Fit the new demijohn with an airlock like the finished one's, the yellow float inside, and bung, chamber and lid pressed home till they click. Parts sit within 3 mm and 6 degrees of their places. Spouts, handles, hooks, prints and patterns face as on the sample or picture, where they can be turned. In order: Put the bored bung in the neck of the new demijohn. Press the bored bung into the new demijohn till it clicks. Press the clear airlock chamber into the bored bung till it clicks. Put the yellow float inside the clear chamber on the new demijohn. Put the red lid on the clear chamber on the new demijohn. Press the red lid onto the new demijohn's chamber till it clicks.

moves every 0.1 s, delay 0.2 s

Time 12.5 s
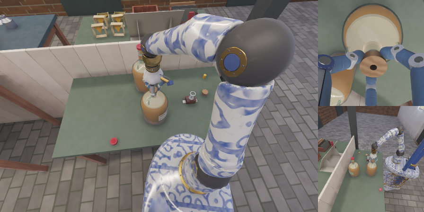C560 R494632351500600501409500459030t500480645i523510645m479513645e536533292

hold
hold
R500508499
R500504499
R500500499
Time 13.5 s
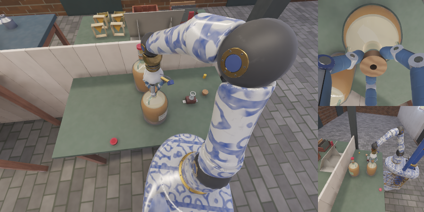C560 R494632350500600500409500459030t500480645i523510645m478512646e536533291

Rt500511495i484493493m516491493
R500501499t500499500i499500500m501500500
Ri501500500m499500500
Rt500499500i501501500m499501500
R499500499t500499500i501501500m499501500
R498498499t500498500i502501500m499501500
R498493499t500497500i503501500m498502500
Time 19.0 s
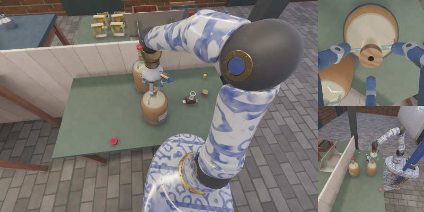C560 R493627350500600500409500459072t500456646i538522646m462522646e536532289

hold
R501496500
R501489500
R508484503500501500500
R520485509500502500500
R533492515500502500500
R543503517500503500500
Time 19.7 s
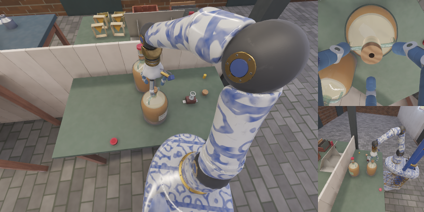C560 R495623350500600500409500459072t500456646i538522646m462522646e537531287

R546513516500503500500
R545521515500503500500
R542528513500503499500
R540533511500504499500
R538536511500504500500
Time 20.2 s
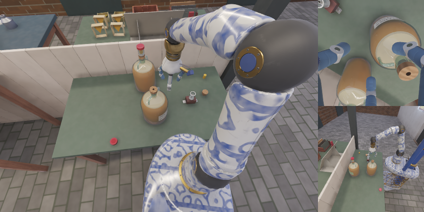C560 R516626359499600500407499464072t500456646i538522646m462522646e542532289

R536538511500503500500
R534538512501503499500
R533537513501503499500
R533537515501503500500
R533537518501502500500
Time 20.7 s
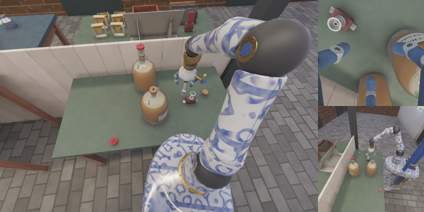C560 R537646365500600499405499470072t500456646i538522646m462522646e549537300

R531536518500502499500
R527534517500502499500
R521528513
R514521509501501500500
R507513505
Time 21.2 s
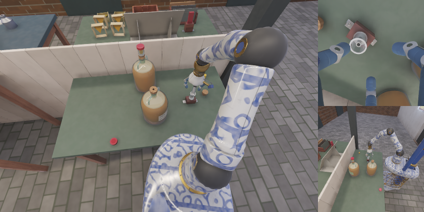C560 R554666375500600499403499474072t500456646i538522646m462522646e558549315

R502506502
hold
hold
hold
hold
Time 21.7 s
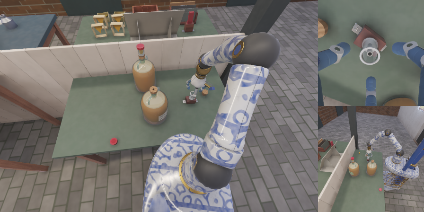C560 R557672377500600500403500475072t500456646i538522646m462522646e560554319

R500506501t500505500i496498500m504498500
R500513502
R500517502t500505500i496498500m504498500
R501518502t500505500i496498500m504498500
R501518501t500505500i496498500m504498500
R500517501t500505500i496497500m504498500
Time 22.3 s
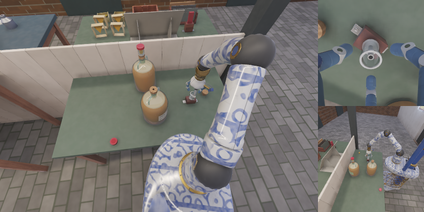C560 R557677378500600500403500475064t500461647i535520646m465521646e560557321

R500516500t500505500i496497500m504498500
R500513500t500505500i496498500m504498500
R500510500t500505500i496498500m504497500
R500506500t500505500i496498500m504497500
R500503500t500505500i496498500m504497500
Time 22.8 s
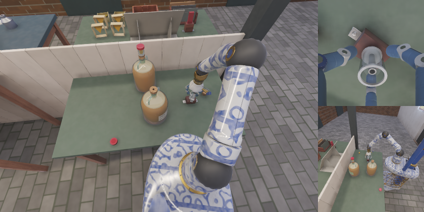C560 R558686378500600500403499475051t500468647i530517646m470518646e561562325

Rt500505500i496498500m504498500
Rt500505500i496498500m504498500
Rt500505500i496498500m504498500
Rt500505500i496498500m504498500
Rt500505500i496498500m504498500
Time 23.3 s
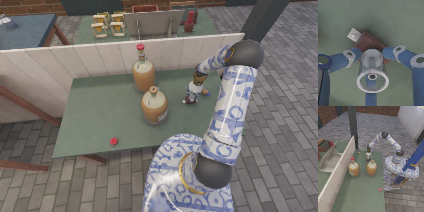C560 R558688379500600500403500475036t500477647i524514646m476514646e561563326

Rt500504498i495496498m506496498
Rt500514493i483489491m518489491
Rt500522487i472483482m528483482
Rt500524486i470482480m530482480
R500498500i471483481
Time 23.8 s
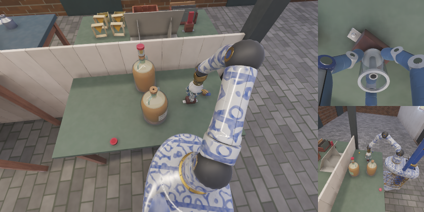C560 R558688379500600500403500475030t500480646i521513646m478513646e561563326

R500492500
R500483500t500522488
R499471500
R497461498
R489455495
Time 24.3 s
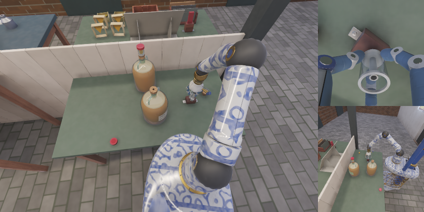C560 R558684379500600500403500475029t500481645i521513646m479513646e561561325

R479453491
R471455488
R468458486
R467459486
R466459486
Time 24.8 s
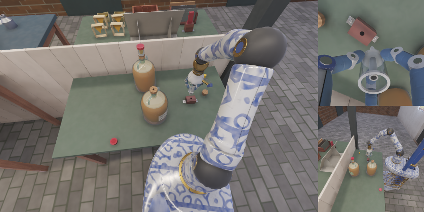C560 R549661375500600500403500475029t500481645i521513646m479512646e556547312

R465460485
R465460485
R465459485500501500500
R465459486
R465460485
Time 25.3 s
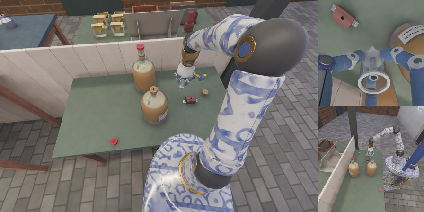C560 R531639367500600500403500475029t500481645i521513646m479512646e547536298

R464461485
R462464484
R460468484
R460476483
R462486484m530484480
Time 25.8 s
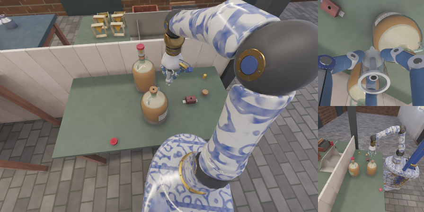C560 R512617358500600501403501476029t500481645i521513646m479512646e540531286

R471498488
R482506492
R492506496
R497502499
hold
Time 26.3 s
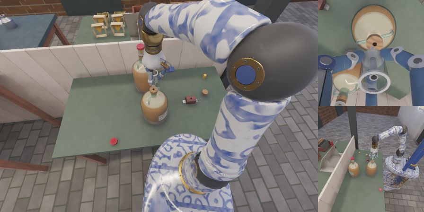C560 R495612350500600500403501476029t500481645i521512646m480513645e537530283

hold
R501504500499500501500
R502507500
R501508500i470483481m529483481
R500509500
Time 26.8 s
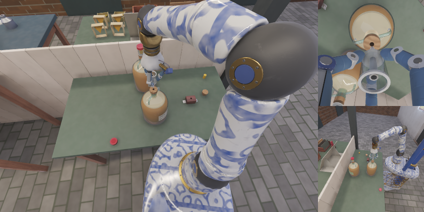C560 R494613350500600500403500476029t500481645i521512646m480513645e537530284

R500511500
R500512500
R500513499
R500513499
R500513500
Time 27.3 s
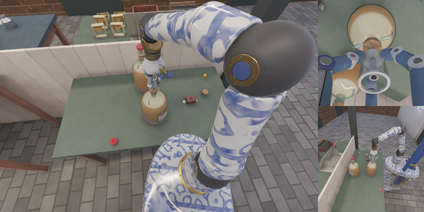C560 R494619350499600499403499476029t500481645i521512646m479513645e536531286

R500513500
R501511500
R501509500
R500510499
R500513499
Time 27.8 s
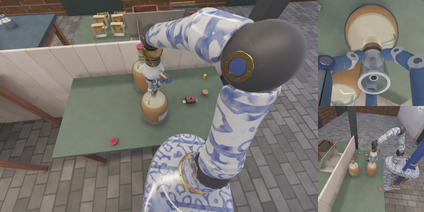C560 R494625350499600500403499476029t500481645i521513645m479513645e536532288

R500515500
R500516500t500522488i471483483m528483483
hold
hold
R501517500
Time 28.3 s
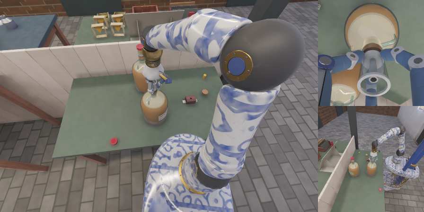C560 R494626351499600500403499476028t500481645i521512644m479512644e536532289

R501518500
R500518500
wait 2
R500511500
R500504500
R500500500
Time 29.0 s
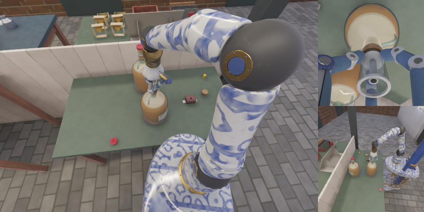C560 R494626351499600500403499476028t500481644i521512645m479513644e536532289

R500498500
R501498500
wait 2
R500500500t500518492i477487487m522487488
Rt500506498i492495497m508495497
Rt500499500i501500500m499500500
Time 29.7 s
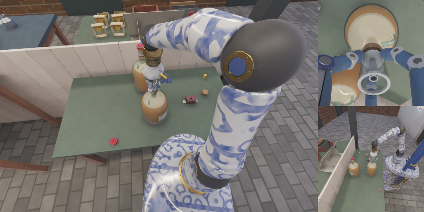C560 R494625350499600499403499476029t500480645i521512646m479513645e536532288

Ri501501500m499501500
R501494500t500499499i501501500m499501500
R501486500t500498500i501501500m499501500
R500475500t500492500i504502500m495502500
R500467500t500490501i507504500m492504501
R500463500t500491501i506503500
R500463500t500494501i503502500m497502501
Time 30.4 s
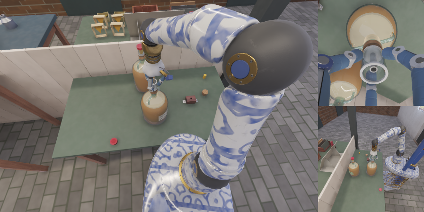C560 R494617350499600500403499476040t500474646i525515646m475515646e537530285

R500471500
R500480500m501499500
R500490501
hold
R500500500
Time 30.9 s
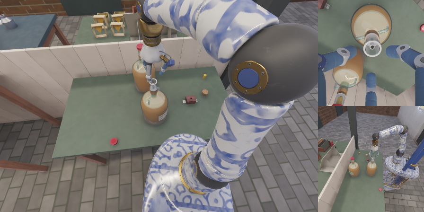C560 R494602350499600500403499476052t500467647i529517646m470518647e537530282

hold
B501499501
B506495507
B516486519
B527477531
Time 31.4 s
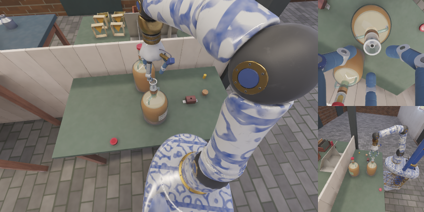C560 R494602350499600499403499476051t500466647i529517646m470517646e537530282

B535472539
B536471541
B533474537
B525479528
B514488516
